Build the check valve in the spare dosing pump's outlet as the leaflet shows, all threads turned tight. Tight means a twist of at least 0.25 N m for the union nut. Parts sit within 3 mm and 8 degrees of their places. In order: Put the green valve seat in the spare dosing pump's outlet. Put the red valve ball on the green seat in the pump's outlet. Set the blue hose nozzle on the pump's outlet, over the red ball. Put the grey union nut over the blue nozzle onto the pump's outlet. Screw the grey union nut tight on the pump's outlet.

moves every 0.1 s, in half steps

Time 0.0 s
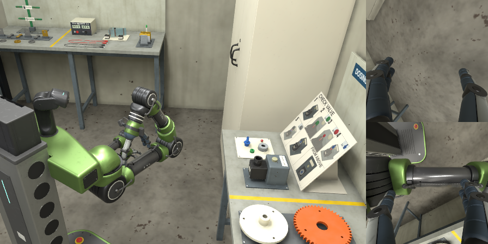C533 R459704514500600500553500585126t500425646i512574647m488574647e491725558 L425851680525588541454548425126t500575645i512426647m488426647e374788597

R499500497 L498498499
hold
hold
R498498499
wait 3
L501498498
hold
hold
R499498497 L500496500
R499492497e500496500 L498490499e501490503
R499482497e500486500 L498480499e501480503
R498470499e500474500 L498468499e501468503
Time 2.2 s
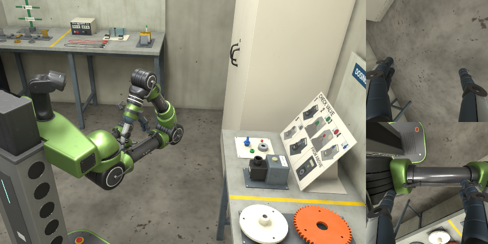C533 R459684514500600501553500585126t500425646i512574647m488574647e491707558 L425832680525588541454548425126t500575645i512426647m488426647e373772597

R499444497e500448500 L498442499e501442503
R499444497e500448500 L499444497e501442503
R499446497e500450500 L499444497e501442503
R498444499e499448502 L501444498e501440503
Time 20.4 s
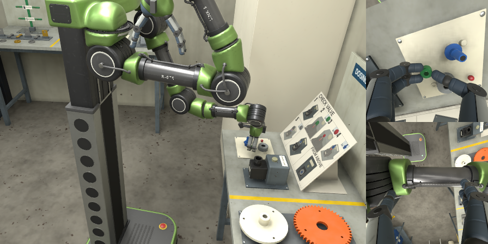C533 R486579478500600500598500481126t500425646i512574647m488574647e538600464 L591729564500600500542500591013t500516629i512485631m488486630e505680583

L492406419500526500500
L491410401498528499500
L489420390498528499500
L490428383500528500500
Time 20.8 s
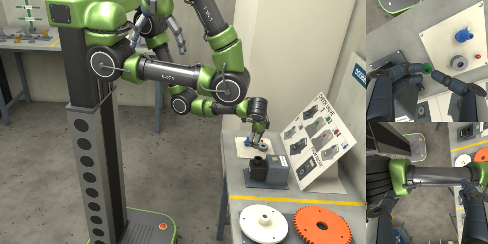C533 R486579478500600500598500481126t500425646i512574647m488574647e538600464 L590715549500600500554500584012t500516629i512486630m488486630e507677577

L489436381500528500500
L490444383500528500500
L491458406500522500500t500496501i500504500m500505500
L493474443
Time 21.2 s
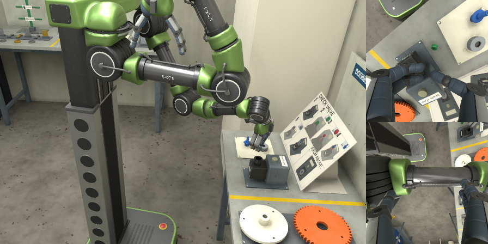C533 R486579478500600500598500481126t500425646i512574647m488574647e538600464 L589706531500600500566499575010t500514629i512487630m488487630e510673568

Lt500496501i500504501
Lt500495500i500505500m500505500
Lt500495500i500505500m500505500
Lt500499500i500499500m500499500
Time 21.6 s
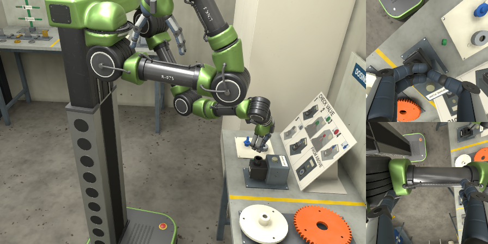C533 R486579478500600500598500481126t500426646i512574647m488574647e538600464 L589704528500600501568499573000t500509630i512492631m488493630e511672566

L501506520t500512500i500488500m500487500
L501516544t500515500i500485500m500484500
L504534575500498500500
L507552598
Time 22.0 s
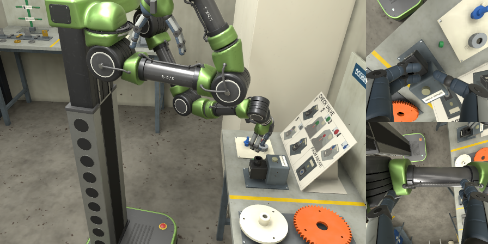C533 R486579478500600500598500481126t500426646i512574647m488574647e538600464 L589707533500600500568499573023t500521630i512480631m488480630e510674570

L506566596
L505574578500498500500
L502564548
L500552526
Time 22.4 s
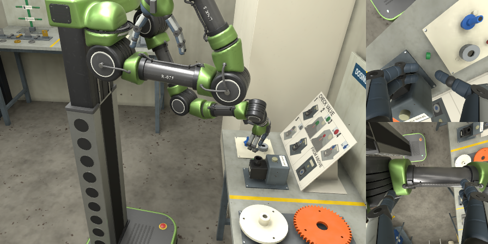C533 R486579478500600500598500481126t500426646i512574647m488574647e538600464 L590717546500600500567500574028t500523630i512478631m488478630e506678577

L498534510
hold
hold
hold
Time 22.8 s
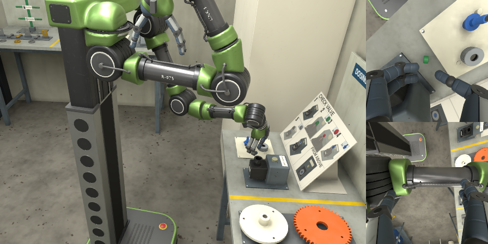C533 R486579478500600500598500481126t500425646i512574647m488574647e538600464 L591722547500600500567500574028t500523630i512478631m488478630e505679578

hold
L495504502498508499500
L492508503498516499500
L491516507500528500500
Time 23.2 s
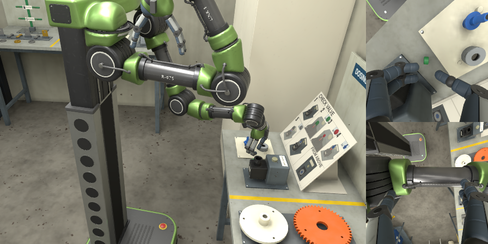C533 R486579478500600500598500481126t500425646i512574647m488574647e538600464 L590723547500600500571500571028t500523630i512478631m488478630e504679579

L489522506500536500500
L489526506500542500500
L489528506500544500500
L491530505498544499500
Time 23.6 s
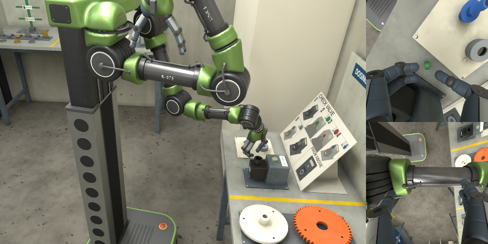C533 R485579478500600500598500481126t500425646i512574647m488574647e538600464 L589727548500600500585500553028t500523630i512478631m488478630e500681581

L493530506498544499500
L494528504498540499500
L497524503500534500500
L497526501500522500500
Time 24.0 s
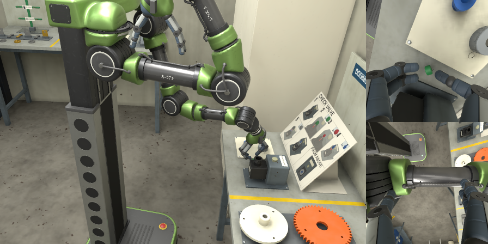C533 R485579478500600500598500481126t500425646i512574647m488574647e538600464 L588731548500600500594500534028t500523630i512478631m488478630e496683584

L497528501
L497528501
L497522501
L494512498
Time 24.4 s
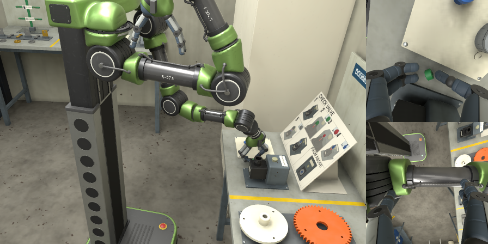C533 R486579478500600500598500481126t500425646i512574647m488574647e538600464 L588736548500600500595500531028t500523630i512478631m488478630e496683585

L492504494
L489500491
L489496491
L487494488
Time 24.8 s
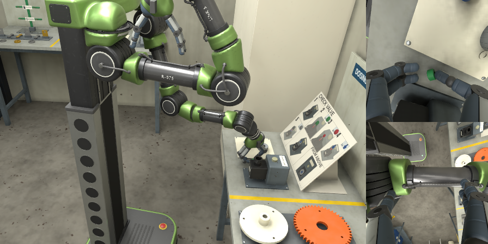C533 R486579478500600500598500481126t500425646i512574647m488574647e538600464 L587736547500600500595500531028t500523630i512478631m488478630e495684585

L486492488
L486492488
L487490488
L496484490
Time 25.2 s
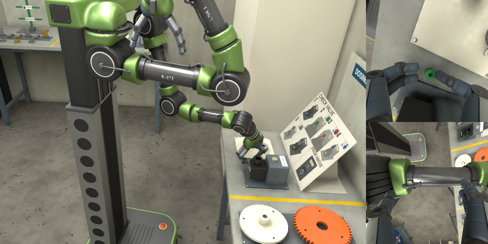C533 R486579478500600500598500481126t500425646i512574647m488574647e538600464 L585735545500600500595500531028t500523630i512478631m488478630e494684584

L504478491
L514474493
L516478493
L512484496
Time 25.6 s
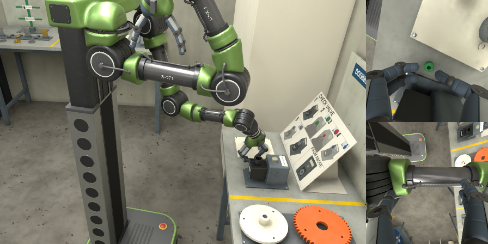C533 R486579478500600500598500481126t500425646i512574647m488574647e538600464 L587731543500600500595500531028t500523630i512478631m488478630e496683583

hold
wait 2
L499498502
hold
L499500502
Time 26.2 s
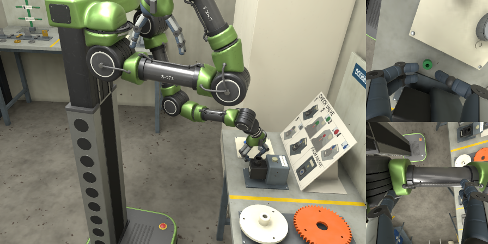C533 R485579478500600500598500481126t500425646i512574647m488574647e538600464 L587731543500600500595500531028t500523630i512478631m488478630e497683583

L501504503500506500500
L500510504500510500500
L500516504500514500500
L500520506501514498500
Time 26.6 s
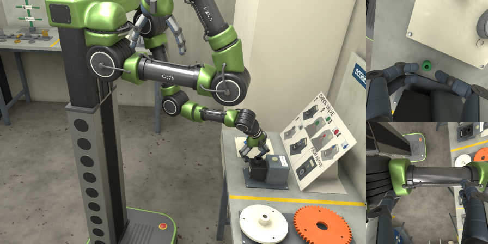C533 R486579478500600500598500481126t500425646i512574647m488574647e538600464 L588732543500600500596500526028t500523630i512478631m488478630e497683583

L500524504501512498500
L498526504
L499524502
L499520502
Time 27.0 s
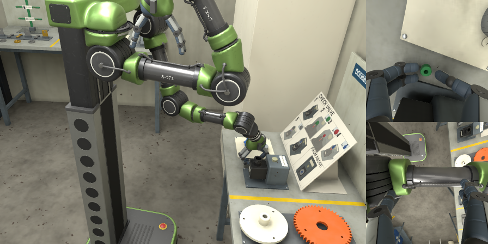C533 R486579478500600500598500481126t500425646i512574647m488574647e538600464 L588737544500600500597500522028t500523630i512478631m488478630e496683584

hold
L497506501
hold
hold
hold
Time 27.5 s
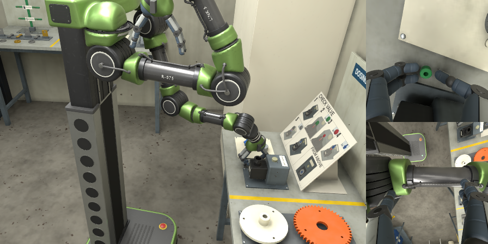C533 R486579478500600500598500481126t500425646i512574647m488574647e538600464 L588738544500600500597500522028t500523630i512478631m488478630e496683584

Lt500496500i500504500m500504500
Lt500495500i500505500m500505500
Lt500495500i500505500m500505500
Lt500495500i500505500m500505500
Lt500495500i500505500m500505500
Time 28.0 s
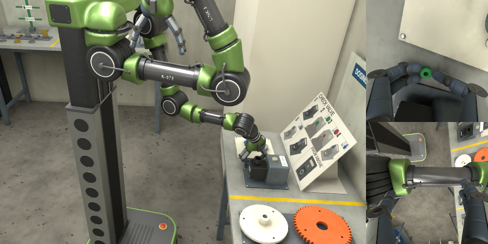C533 R486579478500600500598500481126t500425646i512574647m488574647e538600464 L588738544500600500597500522017t500517630i512483631m488483630e496683584

Lt500495500i500505500m500505500
Lt500499500i500501500m500501500
Lt500499498m500501499
L499498502i500500499
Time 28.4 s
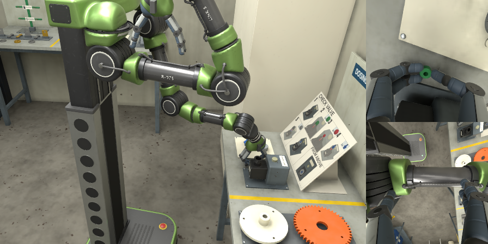C533 R485579478500600500598500481126t500425646i512574647m488574647e538600464 L588738544500600500597500522014t500516630i512485631m488485631e496683584

L499492502
L500480500i500501499
L498464499
L498446495
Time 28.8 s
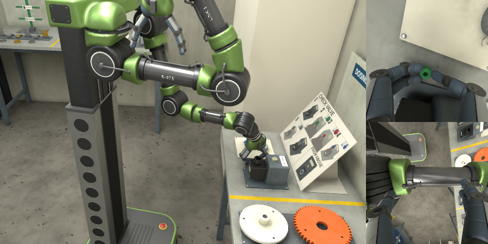C533 R486579478500600500598500481126t500425646i512574647m488574647e538600464 L588736544500600500597500522013t500516629i512485631m488485631e496683584

L498420484
L499400471
L499388454
L497388440499500502500
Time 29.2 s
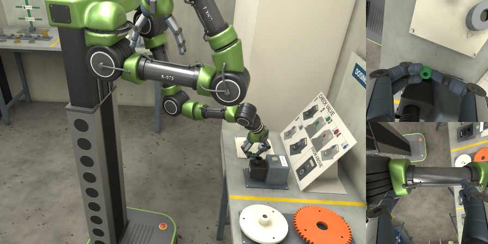C533 R485579478500600500598500481126t500425646i512574647m488574647e538600464 L588722540501600500597499522013t500516629i512485631m488485631e498682581

L497396428
L498410421
L496428425
L496446436
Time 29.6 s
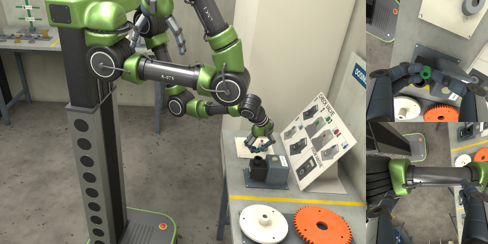C533 R486579478500600500598500481126t500425646i512574647m488574647e538600464 L588707528500600500598500522013t500516629i512485631m488485631e504678573

L497462449
L497472460498498499500
L499482471
L498488480
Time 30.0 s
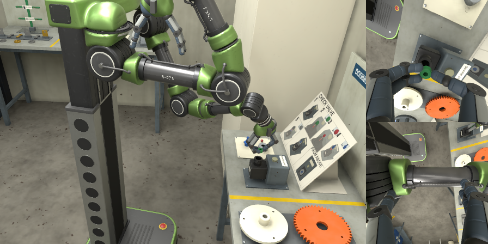C533 R486579478500600500598500481126t500425646i512574647m488574647e538600464 L588702520500600500597500523013t500516629i512485631m488485631e507675568

L497494486
L497498490
hold
hold
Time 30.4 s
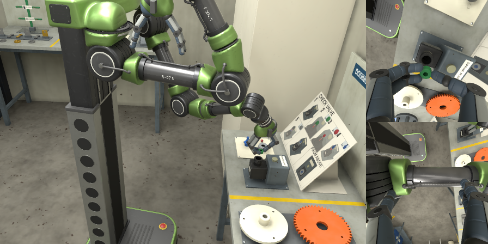C533 R486579478500600500598500481126t500425646i512574647m488574647e538600464 L587701518500600499597500523013t500516629i512485631m488485631e508674567

L499498502
L499498502
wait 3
L497510507499500502500
L497522514498500504500
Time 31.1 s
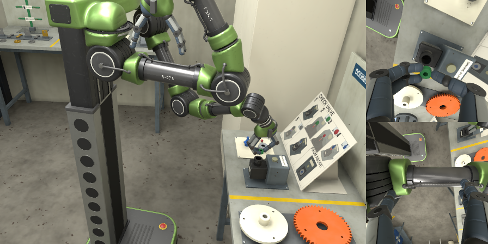C533 R486579478500600500598500481126t500425646i512574647m488574647e538600464 L588702518500600499597500523013t500516629i512485631m488485631e508674567

L496534516500500506500
L497536514500500506500
L497534507
L498530506
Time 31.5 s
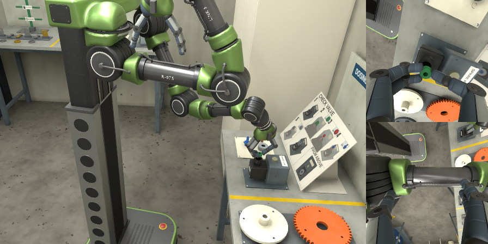C533 R486579478500600500598500481126t500425646i512574647m488574647e538600464 L587707520497600499597503523013t500516629i512485631m488485631e507675569

L497522503499500502500
L497514503
L497508501
hold
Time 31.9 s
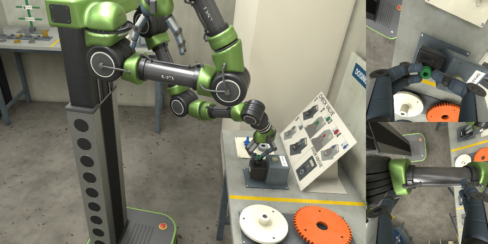C533 R486579478500600500598500481126t500425646i512574647m488574647e538600464 L587710520496600499597504523013t500516629i512485631m488485631e507675569

hold
hold
Lt500499500
Lt500499500
Lt500501500i500499500m500499500
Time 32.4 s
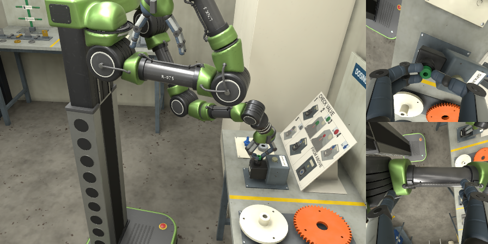C533 R485579478500600500598500481126t500425646i512574647m488574647e538600464 L587711520496600499597504523013t500516629i512485631m488485631e507675569

Lt500502500i500498500m500498500
Lt500504500i500496500m500496500
hold
hold
